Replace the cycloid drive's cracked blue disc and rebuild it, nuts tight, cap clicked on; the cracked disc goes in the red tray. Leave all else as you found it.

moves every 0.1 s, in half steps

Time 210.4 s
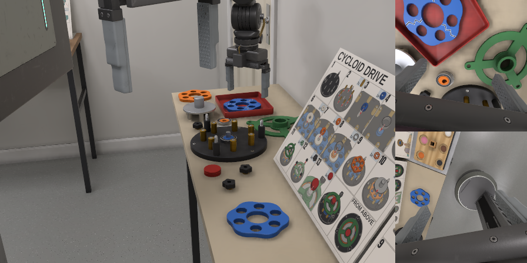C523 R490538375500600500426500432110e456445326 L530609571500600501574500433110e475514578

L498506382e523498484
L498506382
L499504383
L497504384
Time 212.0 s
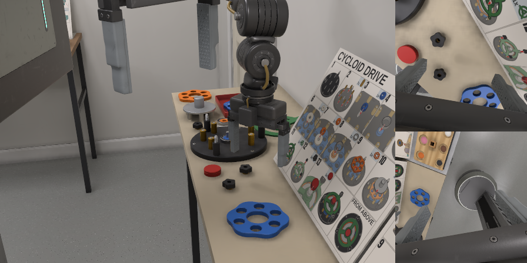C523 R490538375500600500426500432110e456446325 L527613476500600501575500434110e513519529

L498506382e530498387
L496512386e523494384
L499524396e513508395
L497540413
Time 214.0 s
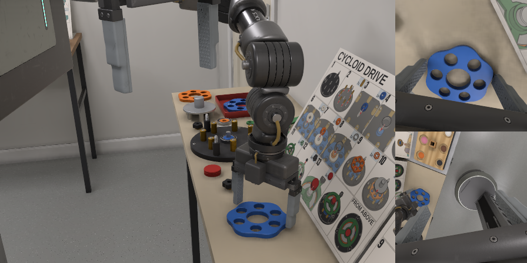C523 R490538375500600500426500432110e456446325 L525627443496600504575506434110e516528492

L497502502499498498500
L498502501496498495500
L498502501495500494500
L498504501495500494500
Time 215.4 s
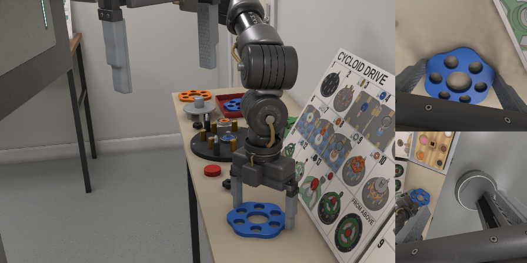C523 R490538375500600500426500432110e456446325 L525629443500600500575500434109e516530495

L500498500500500500490
L498486501500498500490
L499472506500494500500
L498456520500492500500
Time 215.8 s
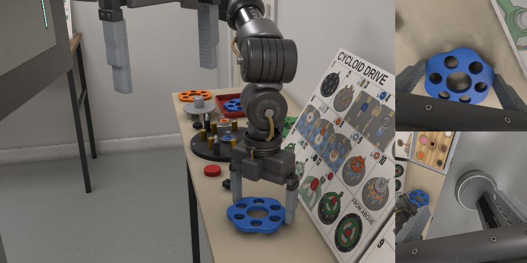C523 R490538375500600500426500432110e456446325 L525626444500600500576500436109e516528496

L493446539500492500500
L491448566498492501500e500458577
L490458590498492501500e494462595
L486472604500492500500e486472604
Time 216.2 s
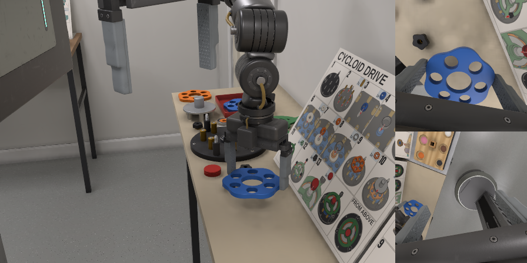C523 R490538375500600500426500432110e456446325 L524615459501600499581499441109e517521511

L485480606501492502500
L487484605501492502500
L487482605501492502500
L485482606500492500500
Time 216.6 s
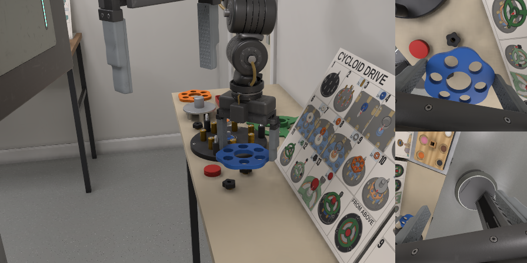C523 R490538375500600500426500432110e456446325 L522612479500600500584500445109e512517533

L485484606500492500500
L487484605500492500500e448480592
L485482606501492502500
L485482606501492502500
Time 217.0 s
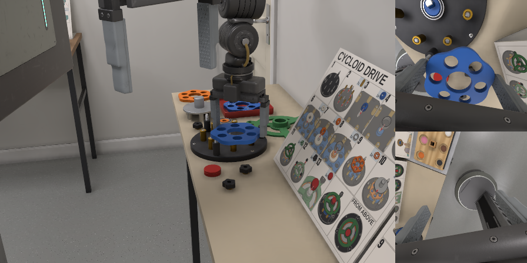C523 R490538375500600500426500432110e456446325 L519608502500600500587500450109e501513553

L486484604500492500500
L487492605500492500500
L486502604500492500500
L489524586500490500500
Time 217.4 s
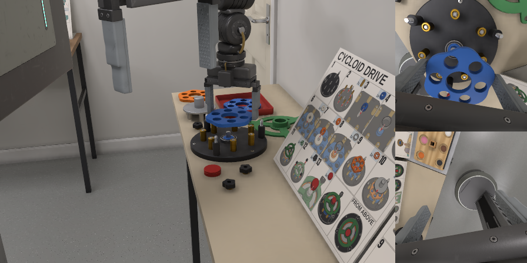C523 R490538375500600500426500432110e456446325 L517607524500600499589500455109e486513570

L493542562500490500500e468516528
L496548534503492500500
L500538513502494499500
L500522503500496500500
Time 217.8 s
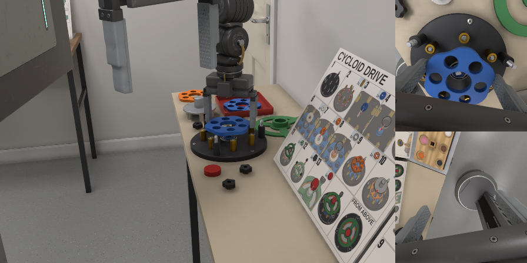C523 R490538375500600500426500432110e456446325 L516616533500600500592500461109e482517573

hold
hold
hold
hold
hold
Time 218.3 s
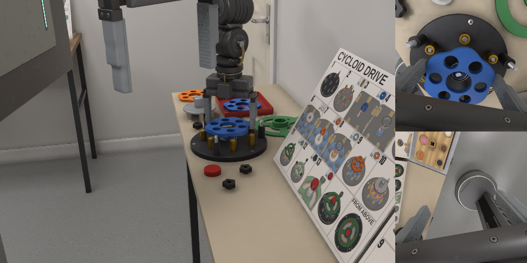C523 R490538375500600500426500432110e456446325 L516617533500600500592500461109e482517573

L500498497
hold
hold
hold
L500510500
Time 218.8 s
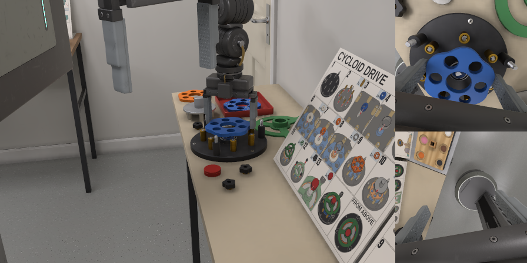C523 R490538375500600500426500432110e456446325 L516616533500600500592500461109e482517573

L501522502
L500526503
L500524500
L499522498
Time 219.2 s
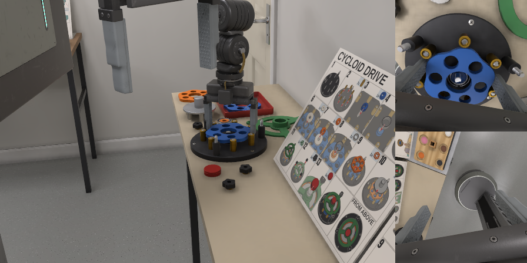C523 R490538375500600500426500432110e456446325 L516622533500600500592500461109e483520572

L499518498
L498514501
L500512500
L500508500
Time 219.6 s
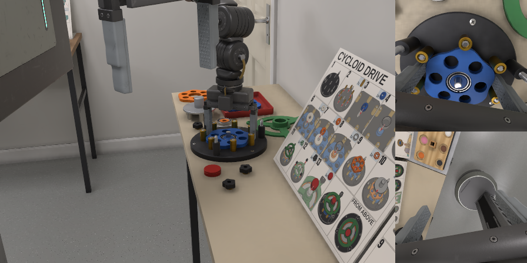C523 R490538375500600500426500432110e456446325 L516625533500600500592500461109e484522572

L500502500
hold
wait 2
L500500500500500500510
hold
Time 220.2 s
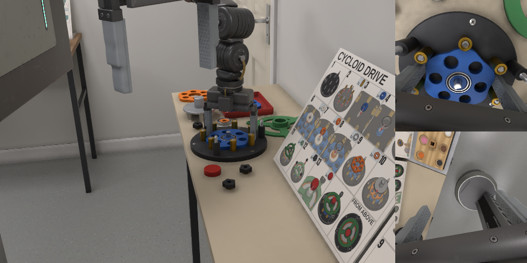C523 R490538375500600500426500432110e456446325 L516625533500600500592500461110e484522572

L500498500
L500484500
L500466500500498500500
L500452500500496500500
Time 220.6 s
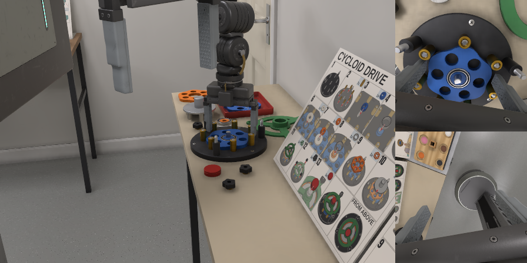C523 R490538375500600500426500432110e456446325 L516622533500600500592500462110e483520572

L498446504500492500460
L497444522500484500460e479468519
L495450545500476500460
L492468567500474500460
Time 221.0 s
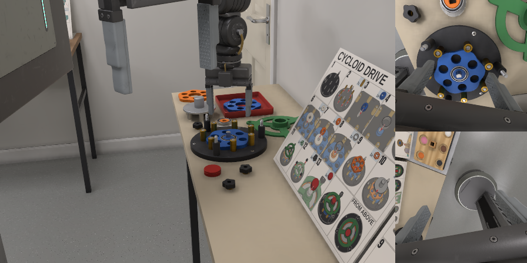C523 R490538375500600500426500432110e456446325 L515610539500600500597500475080e478514577

L490486587500474500473
L491508597500474500500
L490526593500474500500
L492544576501474502500
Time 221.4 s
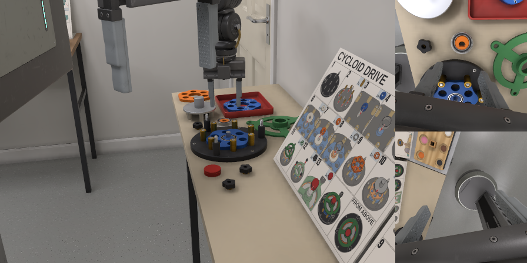C523 R490538375500600500426500432110e456446325 L514611556500600499600500491061e467515584

L495556555501474502500
L498554530502474499500
L499544511502476499500
L500524503502486499500
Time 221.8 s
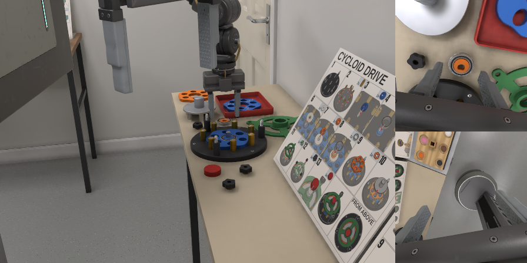C523 R490538375500600500426500432110e456446325 L513622564500600500600500510061e466519584

Le506498498
hold
hold
hold
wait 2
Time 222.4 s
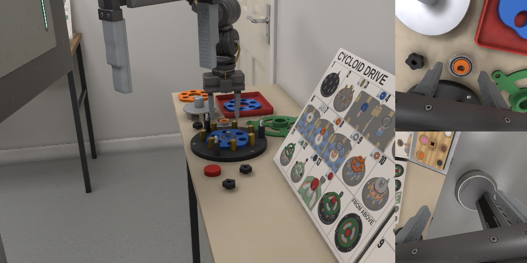C523 R490538375500600500426500432110e456446325 L513623564500600500599500512061e467519583

hold
L498500501
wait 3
L500514500
L499526498
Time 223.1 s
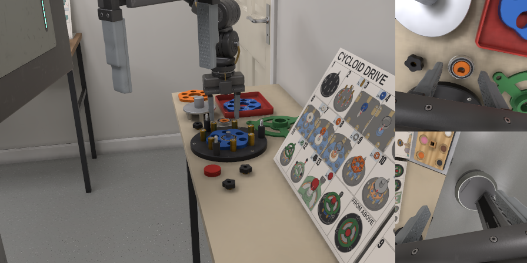C523 R490538375500600500426500432110e456446325 L513625565500600500599500512061e467520583

L499528498
L500522500
L502512499
L500504500
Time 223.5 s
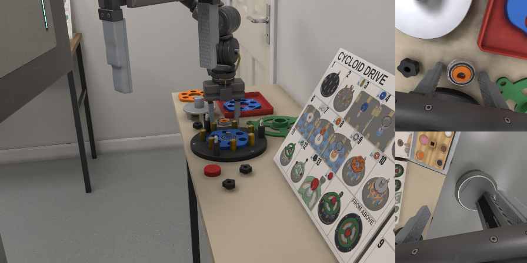C523 R490538375500600500426500432110e456446325 L513629564500600500599500512061e468522582

hold
L500500500500498500460
L500500500500498500460
L500500500500500500460
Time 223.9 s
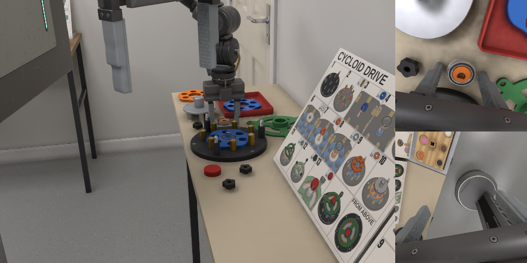C523 R490538375500600500426500432110e456446325 L513629564500600500599500512052e469522582

hold
L499500498500500500460
L499500498500500500490
L500498500500500500490
L500486500500500500490
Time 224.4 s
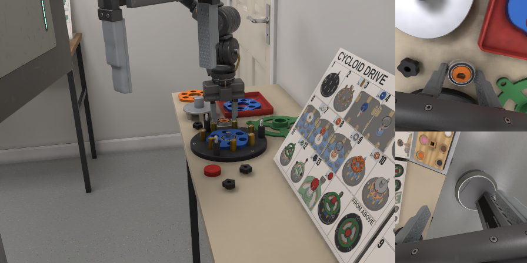C523 R490538375500600500426500432110e456446325 L513629564500600500599500512047e469522582

L500470497
L499452493
L500436484
L501432469
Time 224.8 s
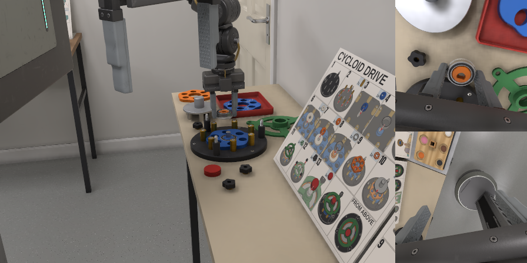C523 R490538375500600500426500432110e456446325 L513620563500600500599500512047e466518584

L501438450
L504454435e520482489
L504468425e532484482
L504484422e540492476
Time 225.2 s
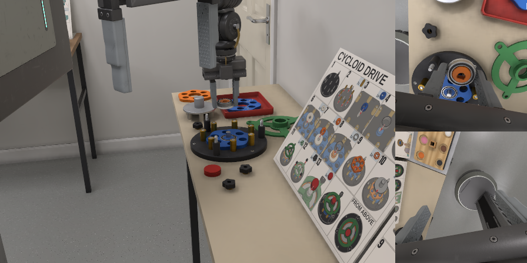C523 R490538375500600500426500432110e456446325 L513610552500600500599500512047e469515582

L502496419e548496474
L502508422
L503518431
L503526449497498500500
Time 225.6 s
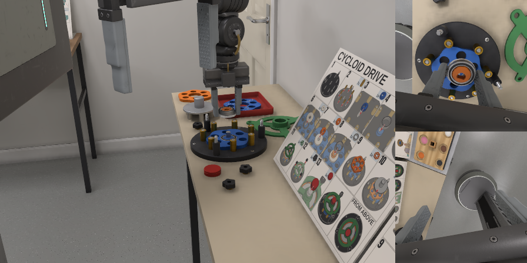C523 R490538375500600500426500432110e456446325 L514611534500600501599500512047e479515576

L502530468
L500530484
L499528493
L499516498
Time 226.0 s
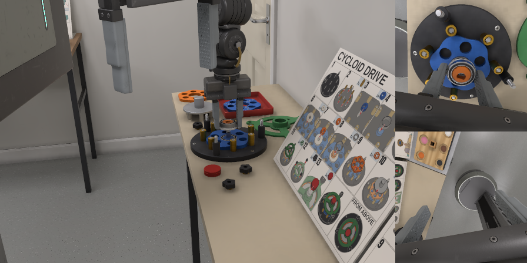C523 R490538375500600500426500432110e456446325 L514617530500600500599500513047e483519573

L499506498
hold
hold
L500508500
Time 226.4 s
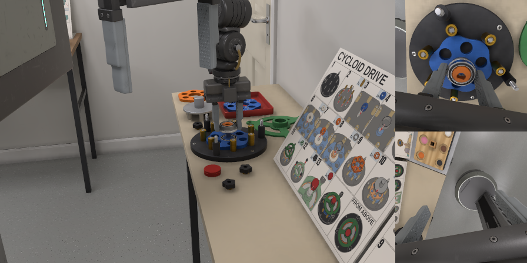C523 R490538375500600500426500432110e456446325 L514618530500600499599500513047e483519573

L500516503
L500518503
L500516500
L500514500
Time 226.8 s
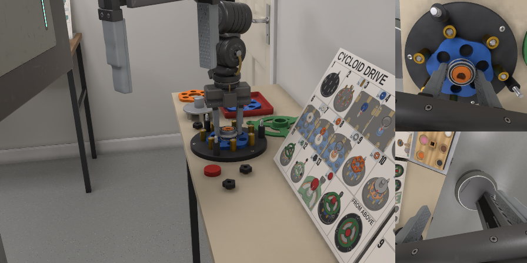C523 R490538375500600500426500432110e456446325 L514622530500600499599500513047e483521572

L500510500
L500506500
hold
hold
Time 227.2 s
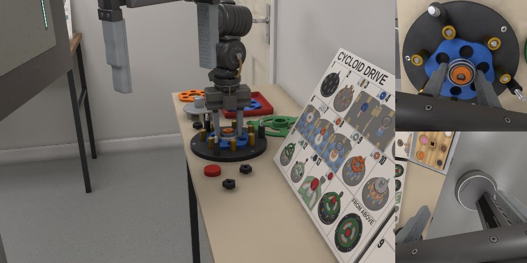C523 R490538375500600500426500432110e456446325 L514623530500600499599500513047e483522572

hold
L500488500
L498476501
L498474501
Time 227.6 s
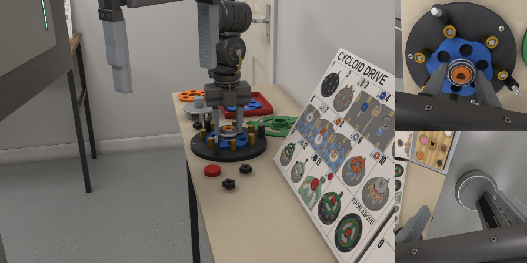C523 R490538375500600500426500432110e456446325 L514621530500600499599500513047e483521573

L498478501
L499486498
hold
hold
hold
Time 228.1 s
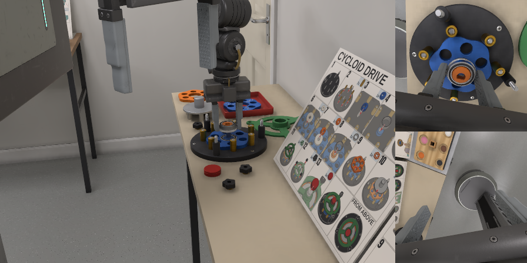C523 R490538375500600500426500432110e456446325 L514618530500600499599500513047e482519573

L500508500e505498496
L501516502
L501518502
L500518500
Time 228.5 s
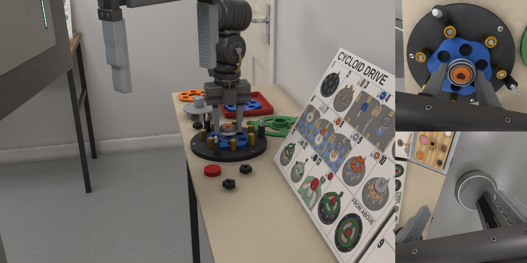C523 R490538375500600500426500432110e456446325 L514620530500600499599500513047e483520572

L498520501
L498514501
L498506501
hold
